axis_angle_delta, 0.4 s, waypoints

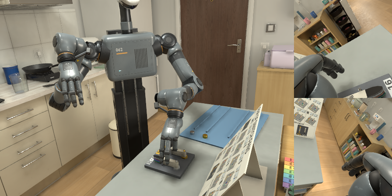R 480 -301 324, 0 1 -100, 100 0 0, 96, tips 17 -13 122, 29 106 123, 6 107 125, -18 107 121. L 605 4 81, 0 -4 -100, -83 56 -2, 96, tips 17 11 122, 29 -105 124, 6 -106 125, -13 -40 66. Base. Camera 1334 -259 596, -91 24 -34, 28 96 -7

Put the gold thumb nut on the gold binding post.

right position: 0.0 0.0 0.0; thumb: 0.0 0.0 0.0
left position: -4.3 6.6 1.5; rotation: 0.71 -0.11 0.70 1.2; gripper: 5.9; thumb: 0.0 -2.3 0.2; index: -0.2 2.2 0.1; middle: 0.0 2.1 0.0; ring: 0.0 0.0 0.0
base: 0.0 0.0 0.0
